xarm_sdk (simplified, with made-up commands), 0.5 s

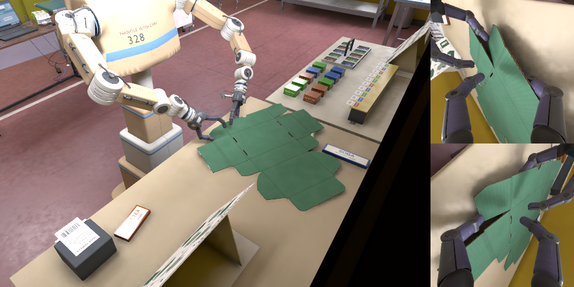R 475 -7 49, 47 57 -67, 43 51 74, 65, tips 0 -41 146, 0 40 147. L 490 85 47, 26 -70 -67, -23 63 -74, 66, tips 0 42 147, 0 -41 147. Base. Camera 1100 -811 831, -48 60 -64, 79 62 -1
right.set_servo_cartesian([475.1, -7.3, 48.6, 131.9, -0.2, 140.2])
right.set_gripper_position(441)
right.move_thumb(0.0, -41.5, 146.2)
right.move_index(0.0, 40.5, 146.6)
left.set_servo_cartesian([489.8, 85.4, 46.6, -132.0, 0.1, -159.6])
left.set_gripper_position(444)
left.move_thumb(0.0, 41.6, 146.6)
left.move_index(0.0, -40.8, 146.9)
base.move(0.0, 0.0, 0.0)

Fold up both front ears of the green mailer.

right.set_servo_cartesian([475.1, -7.2, 48.3, 131.9, -0.3, 140.2])
right.set_gripper_position(446)
right.move_index(0.0, 40.3, 146.8)
left.set_servo_cartesian([470.6, 111.3, 47.3, -132.1, 0.0, -159.6])
left.move_thumb(0.0, 41.0, 146.2)
left.move_index(0.0, -41.1, 147.0)
base.move(0.1, 0.0, 0.0)
